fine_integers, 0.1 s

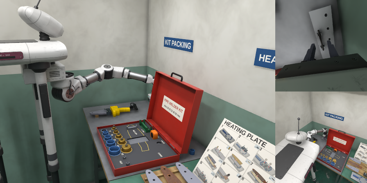R 885 -45 63, 2 0 -100, 96 -30 2, 40. Base. Camera -6 -1250 676, 49 82 -30, 86 -51 1
88454,-4511,6317,25209,18579,233,3971,0,0,0

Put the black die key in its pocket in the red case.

88544,-4573,5517,25276,18628,189,2071,-1,4,1
